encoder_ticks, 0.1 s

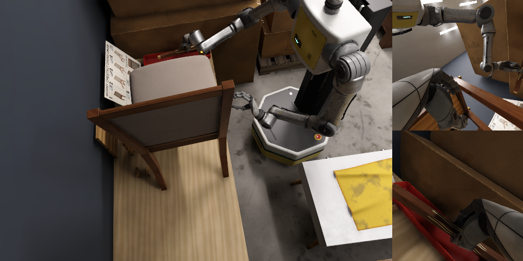R joints 13 37 -17 86 0 -92 106, 568 -557 108, 13 -3 -99, 1 -100 3, 12, tips 16 38 134, 26 65 136, 8 66 135, -11 47 60. L joints 0 14 -59 79 15 57 -42, 447 -49 141, 87 -49 3, 24 39 -89, 58, tips 13 -14 134, 24 -88 135, 7 -88 135, -11 -89 131. Torso joints 683. Base. Camera 825 748 1598, -6 -44 -90, -93 34 -10
2195,2470,1855,3028,2044,997,3258,12,16,38,134,26,65,136,8,66,135,-11,47,60,2044,2211,1381,2950,2221,2700,1570,58,13,-14,134,24,-88,135,7,-88,135,-11,-89,131,683,0,0,2048

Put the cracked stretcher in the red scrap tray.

2317,2443,1815,2825,2026,998,3320,1,18,71,119,23,48,129,6,49,127,-11,47,60,2045,2210,1380,2946,2221,2704,1570,58,12,-14,134,25,-88,135,7,-87,135,-11,-89,131,685,0,0,2048
